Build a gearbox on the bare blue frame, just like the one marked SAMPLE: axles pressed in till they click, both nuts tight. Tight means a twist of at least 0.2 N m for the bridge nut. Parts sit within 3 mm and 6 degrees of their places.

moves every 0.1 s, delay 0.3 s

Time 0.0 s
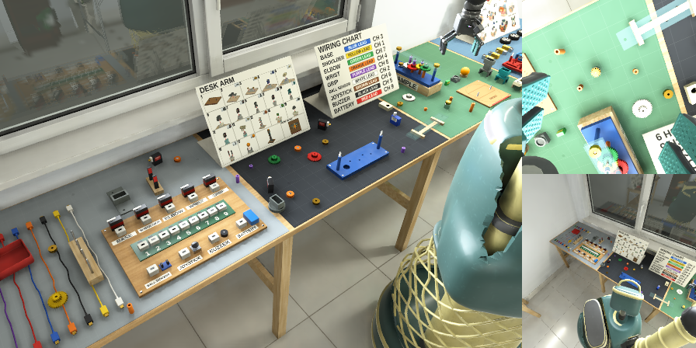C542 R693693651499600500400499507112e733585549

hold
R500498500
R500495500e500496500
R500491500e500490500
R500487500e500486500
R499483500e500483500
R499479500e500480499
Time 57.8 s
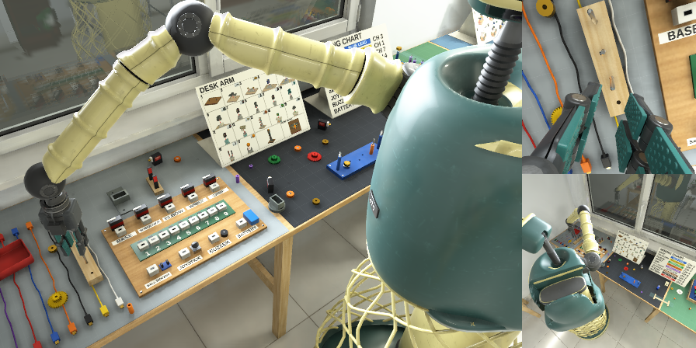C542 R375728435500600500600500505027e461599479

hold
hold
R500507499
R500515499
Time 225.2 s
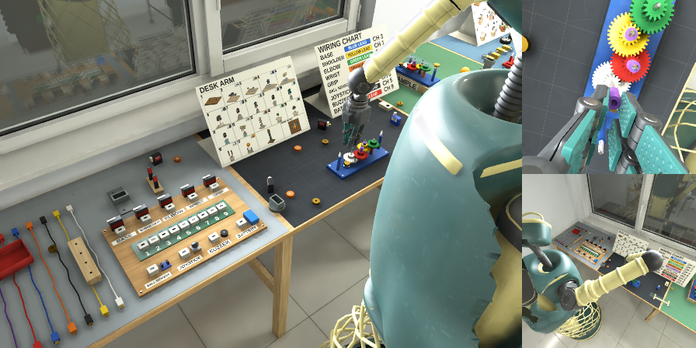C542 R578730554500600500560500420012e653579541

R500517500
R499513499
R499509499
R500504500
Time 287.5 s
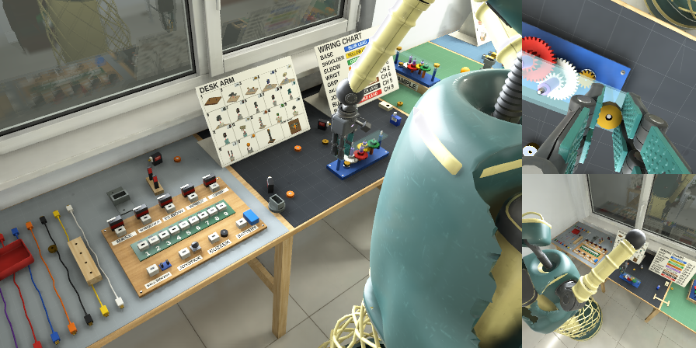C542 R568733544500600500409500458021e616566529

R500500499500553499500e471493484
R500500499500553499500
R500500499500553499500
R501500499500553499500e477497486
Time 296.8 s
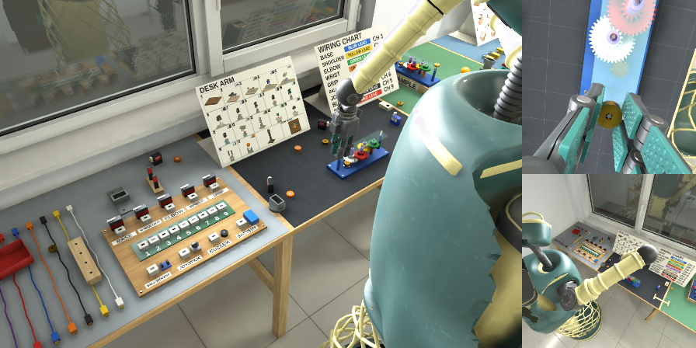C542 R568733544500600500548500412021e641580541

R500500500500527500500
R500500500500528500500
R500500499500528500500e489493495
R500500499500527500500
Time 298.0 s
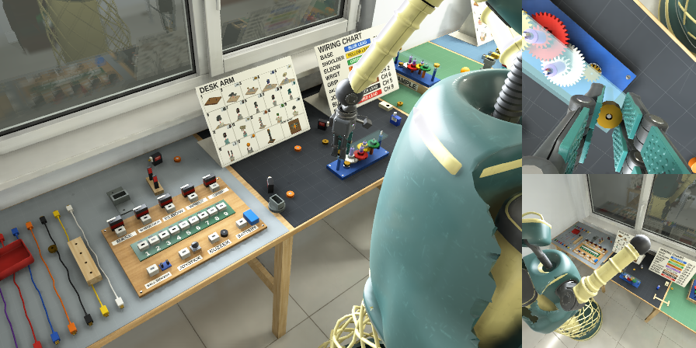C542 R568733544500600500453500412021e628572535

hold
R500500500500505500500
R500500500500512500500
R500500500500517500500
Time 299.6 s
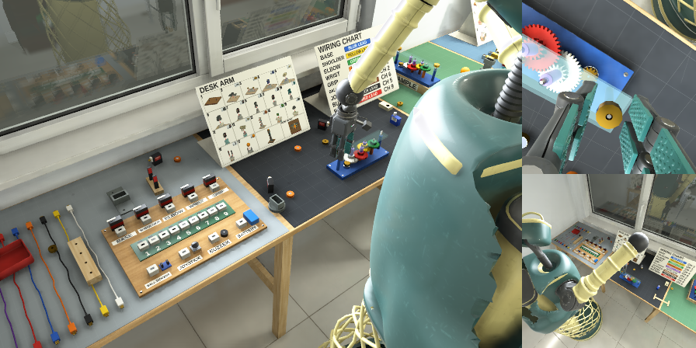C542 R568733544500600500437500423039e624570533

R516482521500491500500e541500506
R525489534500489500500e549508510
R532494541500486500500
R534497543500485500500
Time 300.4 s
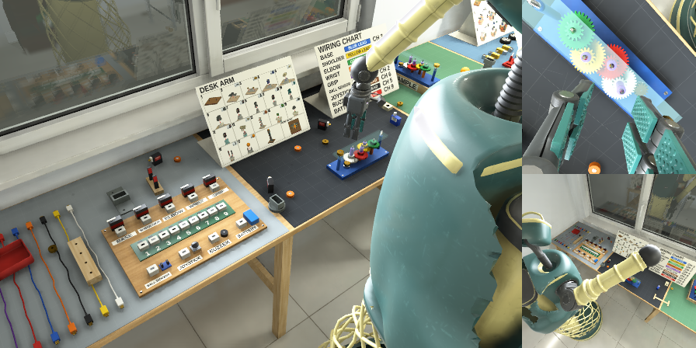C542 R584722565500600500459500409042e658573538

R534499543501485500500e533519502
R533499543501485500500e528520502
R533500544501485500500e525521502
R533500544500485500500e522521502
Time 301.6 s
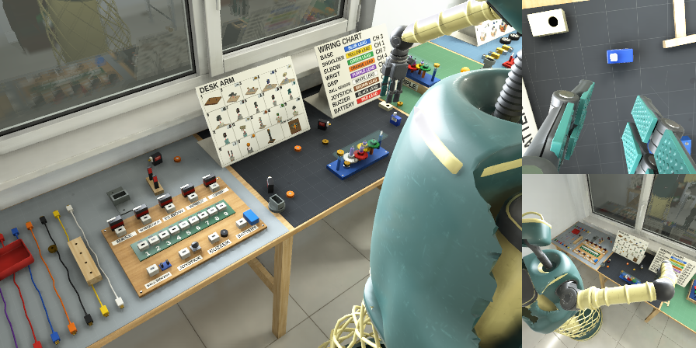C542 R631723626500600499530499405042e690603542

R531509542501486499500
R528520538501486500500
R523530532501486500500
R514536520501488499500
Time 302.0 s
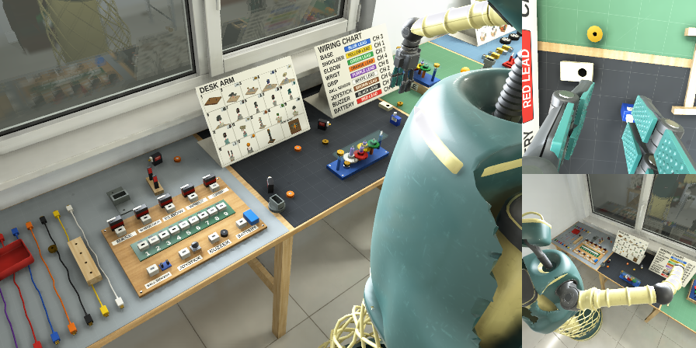C542 R644724643501600499548499413042e687615546

R505534509501490499500
R500525502
R498515500
R498507499501500500500
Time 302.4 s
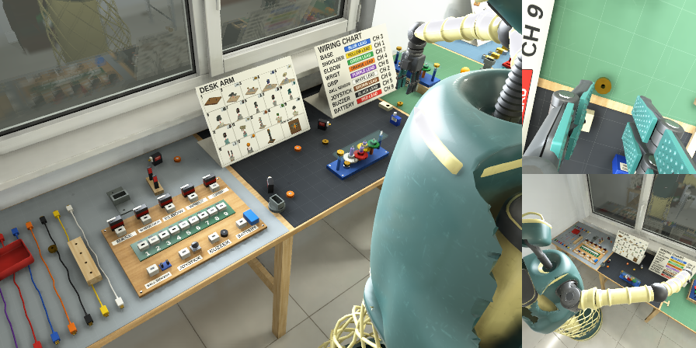C542 R653737655501600498565498424042e679632549

hold
hold
hold
hold
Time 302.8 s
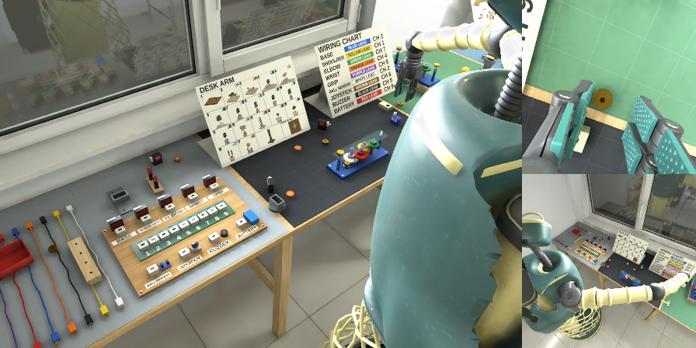C542 R653743655501600499567499426042e678635549

hold
R499499500
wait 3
R497507501500500500491
R495515502
R495520502
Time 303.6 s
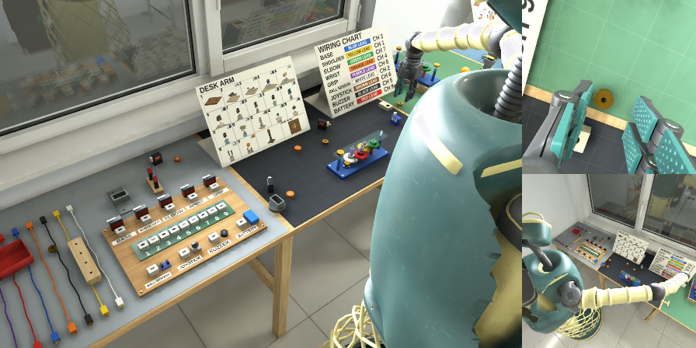C542 R653743655501600499567499426042e678635549

R498518501
R500514499
R500508500
hold
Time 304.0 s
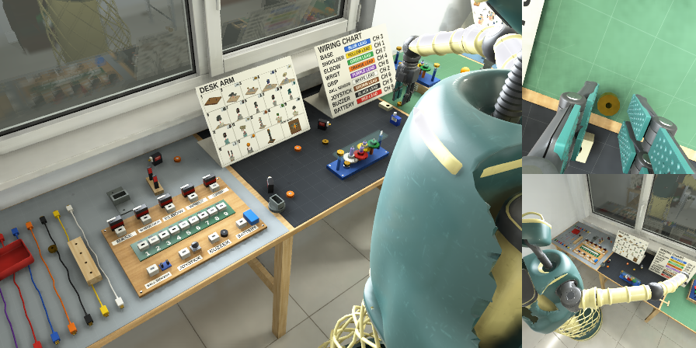C542 R652750656501600499567499426033e674641550

R500501499
R500499499501500500482
hold
R500499500500500500500
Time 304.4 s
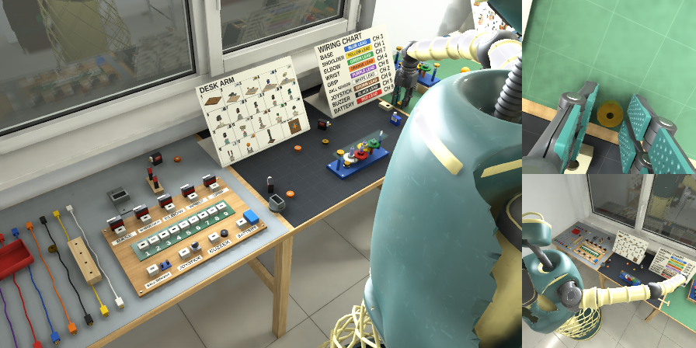C542 R652753656501600499567499426033e673643550

hold
hold
hold
R500487499500500500490e507492499
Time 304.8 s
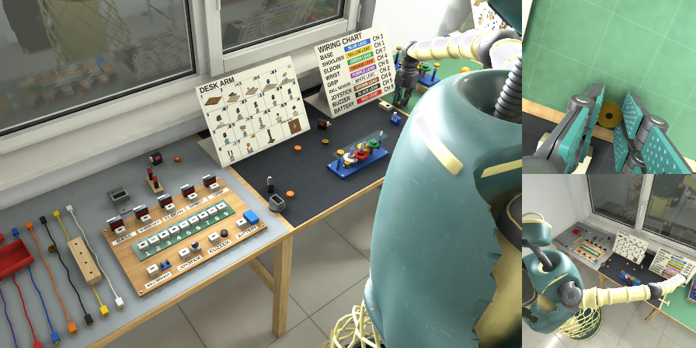C542 R652753656501600500567499426021e673643550

R499474499e512482498
R499458499500498500500e514470497
R497449495500495500500e518462496
R492448485500492500500e524457494
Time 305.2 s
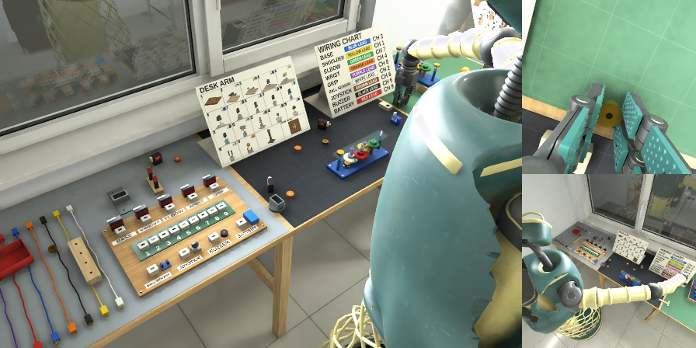C542 R652748656501600500567500426021e676639550

R485455473499490500500
R480468462499489500500
R477479455499489500500
R475490450499489500500e524475487
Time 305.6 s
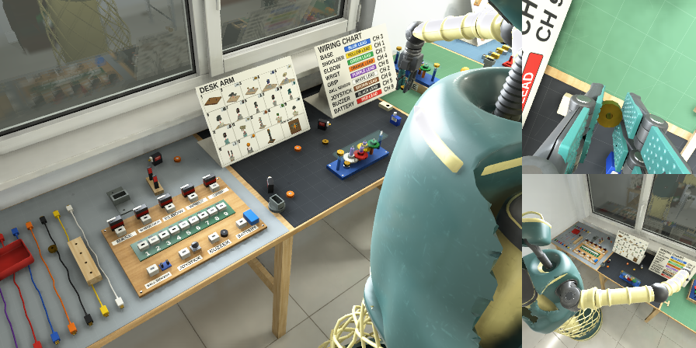C542 R648728649501600501575500433021e686620547

R473496449499489500500
R474499449498489500500
R474500449498489500500
R473500449499489500500e510487492
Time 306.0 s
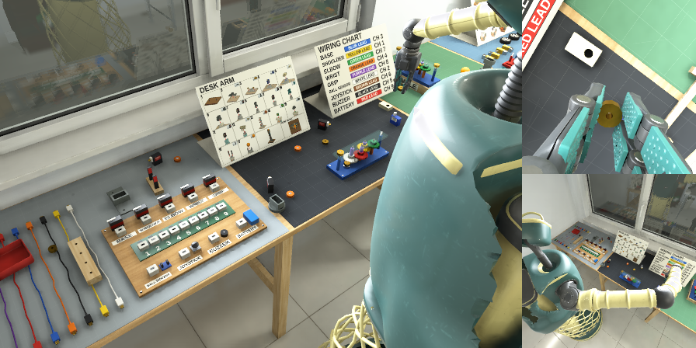C542 R636722626501600501586500448021e697607541

R473500448499488500500e509490493
R474500449499488501500
R474501450499489501500
R473502450499489500500
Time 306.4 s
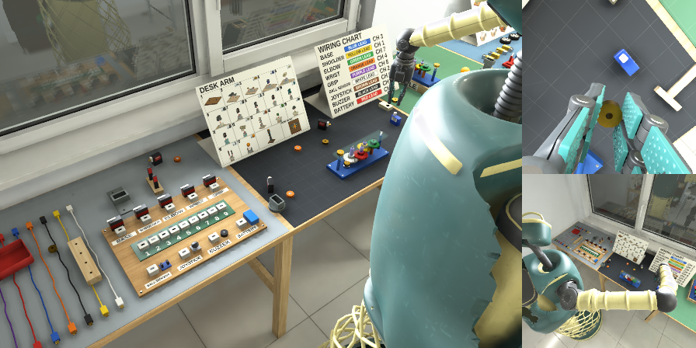C542 R626722606501600501593499462021e701601537

R474504451499490500500e495493500
R478507458499491500500e495498502
R483510467499492500500e495501503
R490512480499495500500
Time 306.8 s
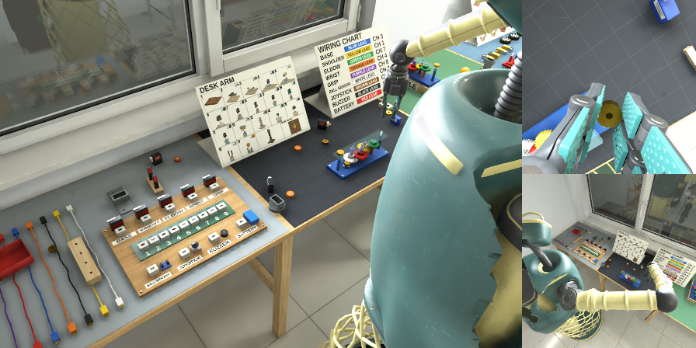C542 R614723582500600501598500479021e700596536

R495511491500497500500
R498506496
hold
hold
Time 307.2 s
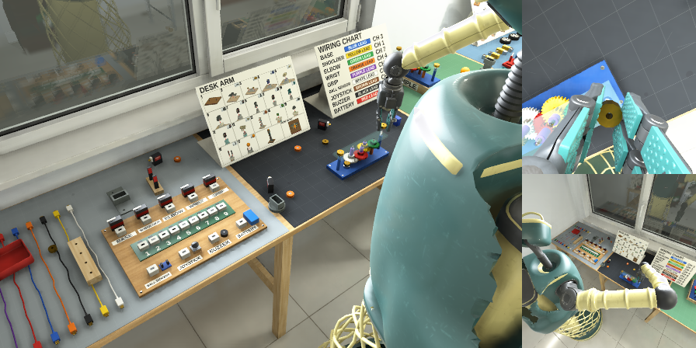C542 R610728575501600500599499486021e698597538

hold
hold
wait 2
R500500500
hold
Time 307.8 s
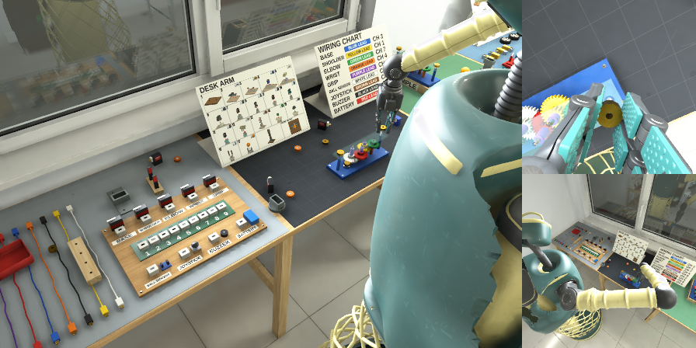C542 R611728575501600500599500487021e697597538

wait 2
R499501500
R499502500
R499503500
R500503500
R500503499
R500503499
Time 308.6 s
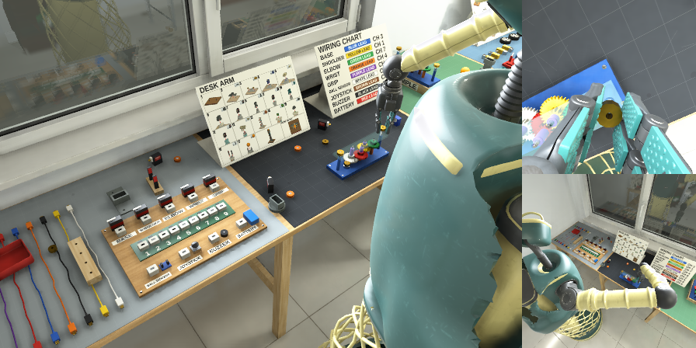C542 R610729575501600500599499487021e697597538

R499504500
R499503500
R500503500
R500503500
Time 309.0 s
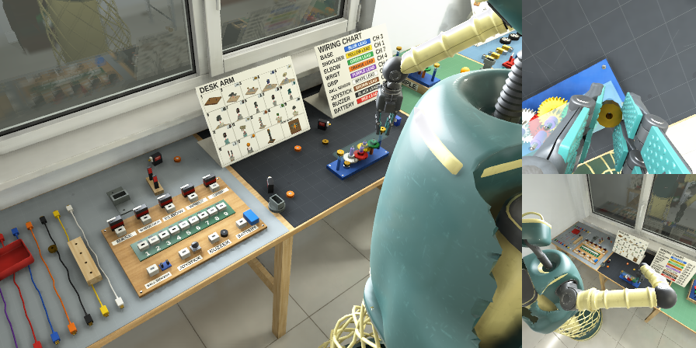C542 R610731575501600500599499487021e696598539

R499503500
hold
hold
hold
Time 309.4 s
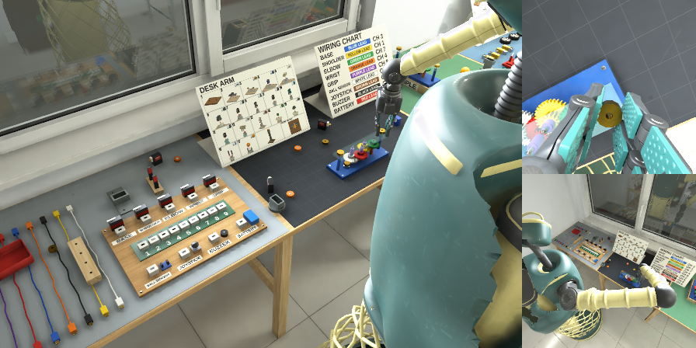C542 R610733575501600500599499487021e696599539

R500489500
R501479502e509492494
R505477511500503500500
R511482522499507500500
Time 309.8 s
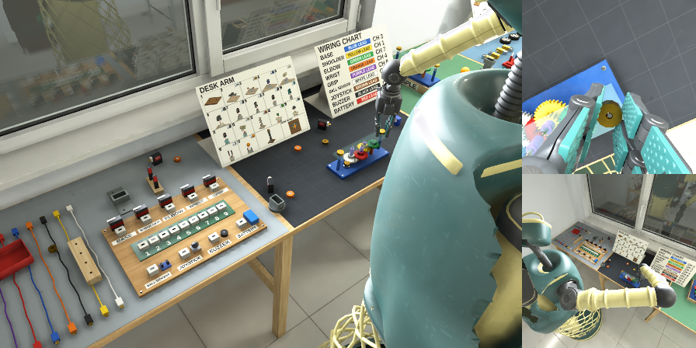C542 R611731575501600500599499487021e696598539

R518488535499509500500
R523493544500510500500e507508499
R524497548501511500500e504510501
R525499548501511500500e500510503
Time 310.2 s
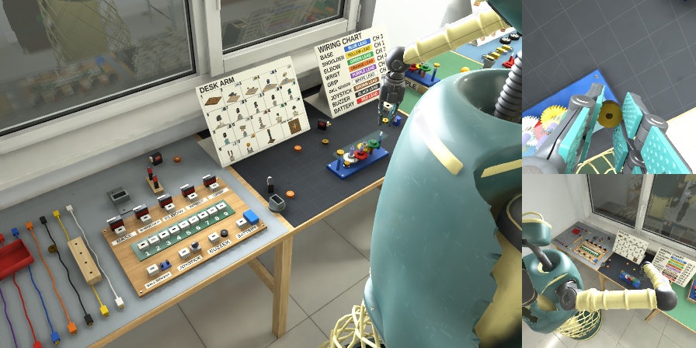C542 R617723587500600499597500476021e700596536

R524499548501511499500e498511504
R524499548501511499500
R524500548501511500500
R524500548501510500500
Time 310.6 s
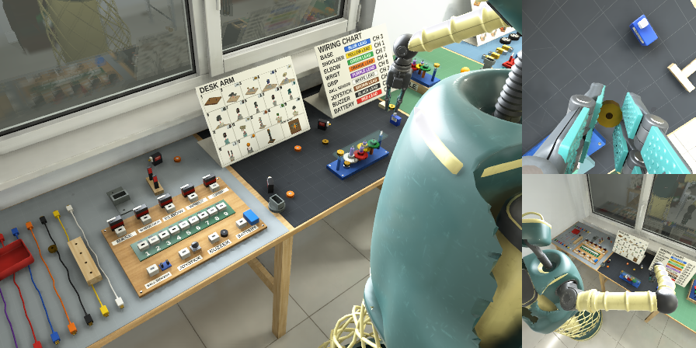C542 R626722606500600499593500462021e701601537

R525500548501510499500
R524500548501511499500e485517510
R523502548501511500500e484523511
R524507547501511500500
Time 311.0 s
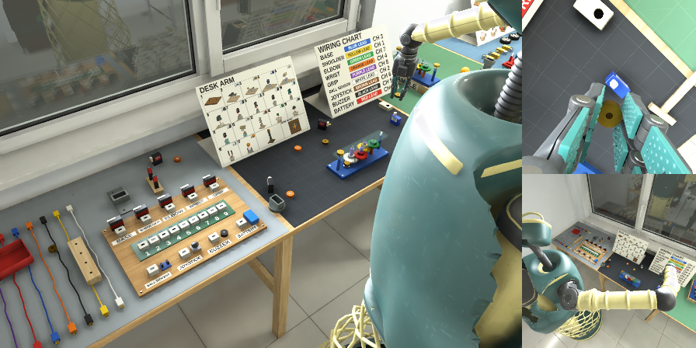C542 R637722627500600499585499448021e697607541

R523517544501511499500
R519527539501511499500
R512538526502510499500
R506546514502508499500
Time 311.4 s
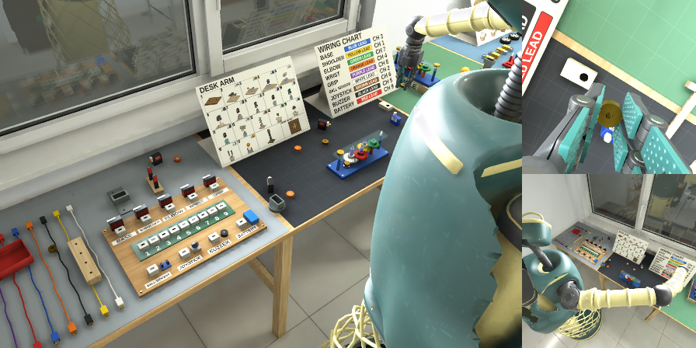C542 R649727650500600498574499432021e687619546

R502544505
R499537501501501500500
R499526499
R499516498e498513500
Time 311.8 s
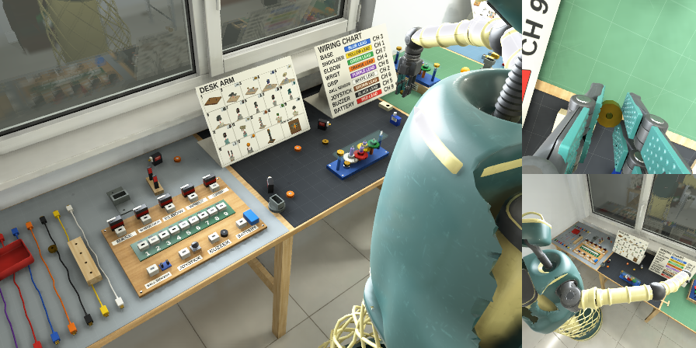C542 R652744656500600499567499426021e676636550

R499506499e501507499
hold
hold
hold
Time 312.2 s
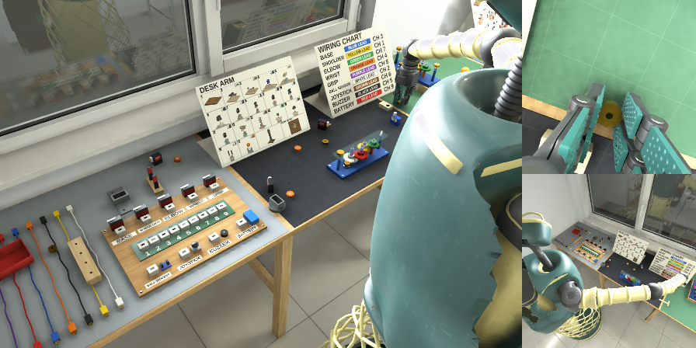C542 R652752656500600500567500426021e675642550

R500500499
R500502499
R500503500
R499503500
R499502499
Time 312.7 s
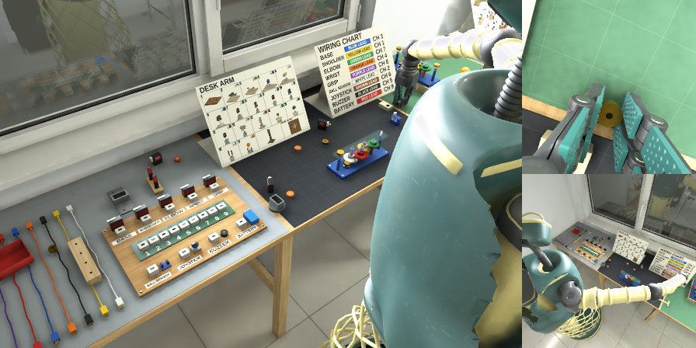C542 R652753656500600500567500426021e675643550

hold
hold
R500501500500500500515
R500501500500500500513
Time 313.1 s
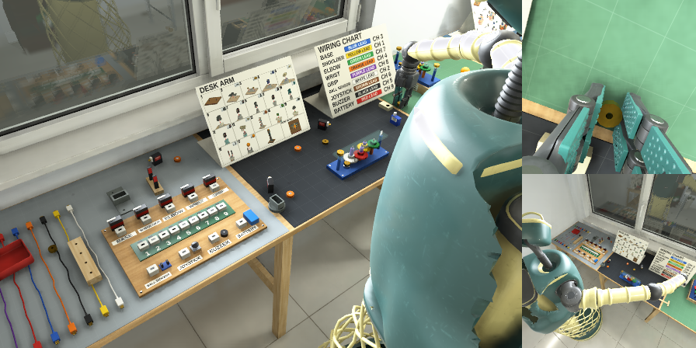C542 R652753656500600500567500426021e674643550

hold
R499499500
R499493500
R499483500
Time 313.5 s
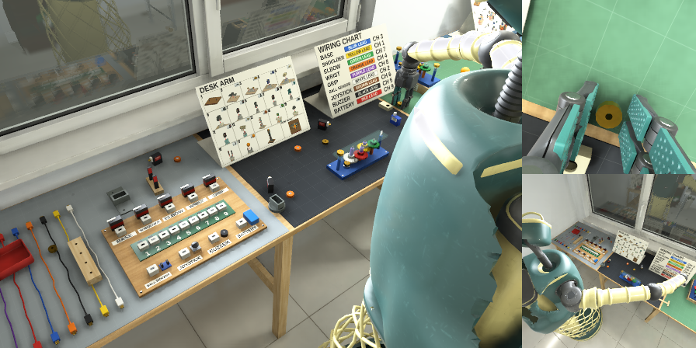C542 R652754656500600500567500426034e674644550

R500469499500500500508
R500456498
R498448493500501500500
R495449485e525456491
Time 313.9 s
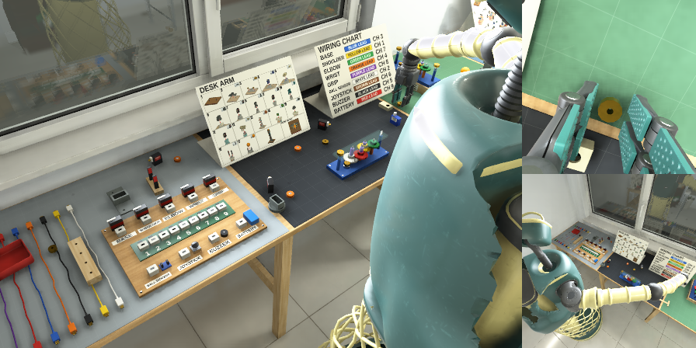C542 R652747656500600500567500426034e676638550

R492455474e530457488
R489465463e531458485
R487477455499501500500e530464484
R485487451e527471484
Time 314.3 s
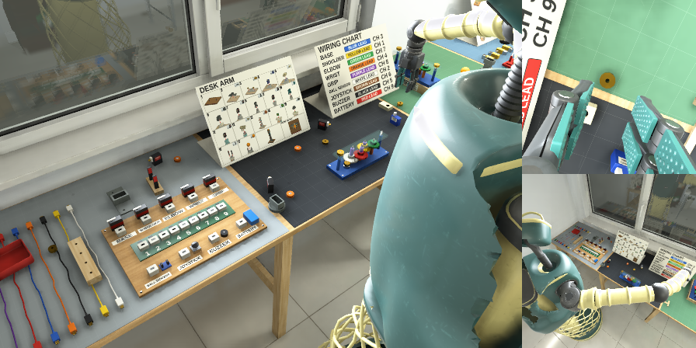C542 R649724647500600501566500425042e687619546

R484494449e524477485
R484499447e521481486
R484500447499501500500e518482487
R484500448e515484488
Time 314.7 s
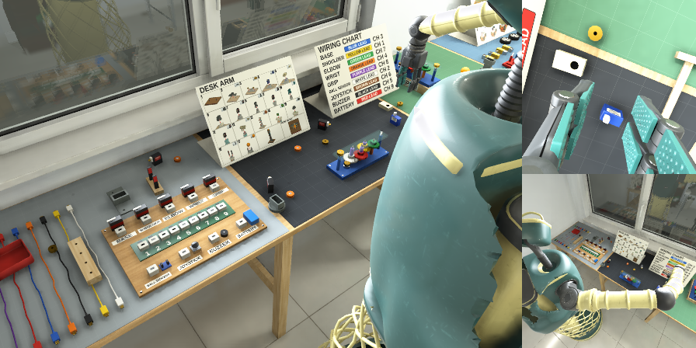C542 R644719629501600501566500425042e700605539

R484499449e513486489
R484500449e512487489
R486500453499501500500
R488500460
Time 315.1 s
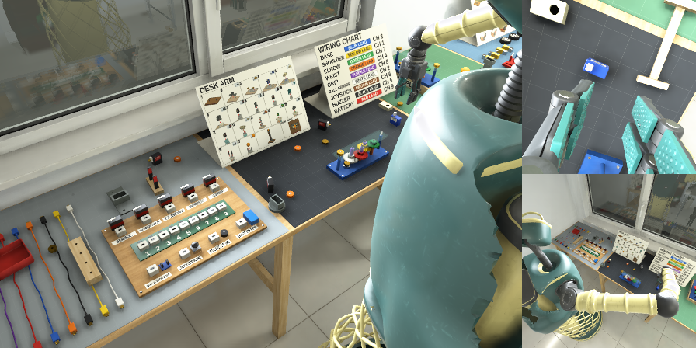C542 R637719606501600501565500424042e707597533

R491500471
R494501480
R496500489
R498500495
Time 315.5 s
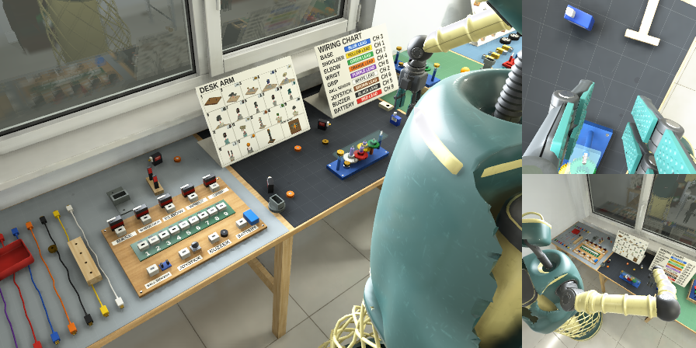C542 R632719589501600501564500423042e710592530

hold
hold
hold
B500500502
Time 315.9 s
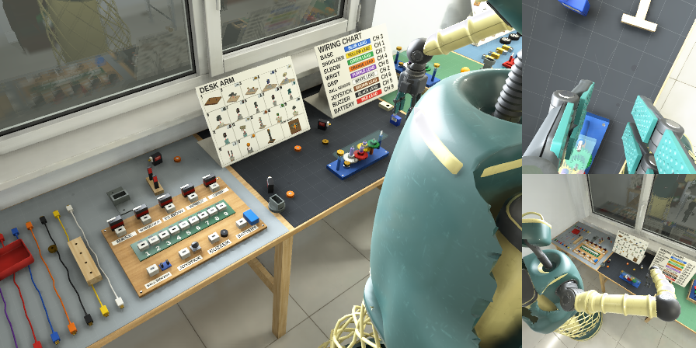C542 R631719586501600500564500423042e710591530

B500500509
B500500520
R498500500 B500500530
B500500539
R498499500 B500500548
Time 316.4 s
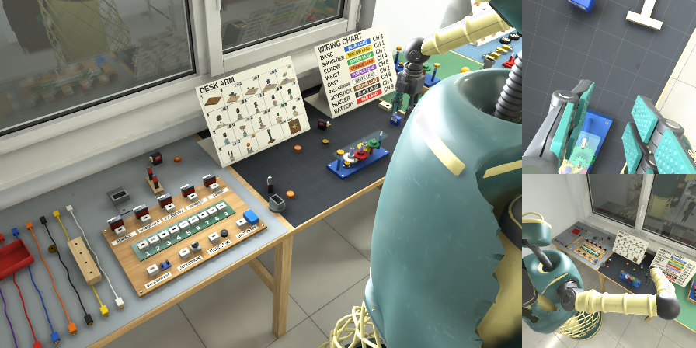C542 R625719587500600500567500425042e705591533

B500500556
B500500562
R498500499 B500500568
B500500573
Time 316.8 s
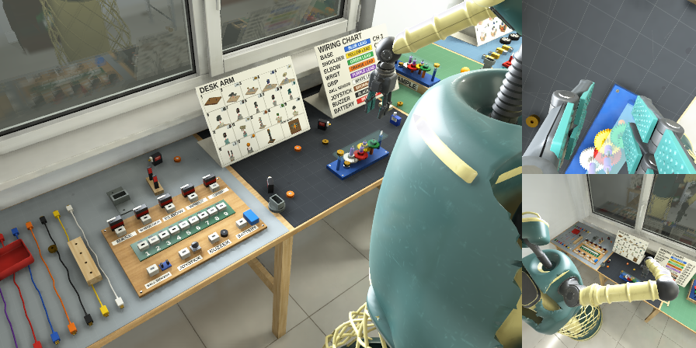C542 R596719588500600500577500436042e683591546

B500500577
B500500579
B500500579
B500500578
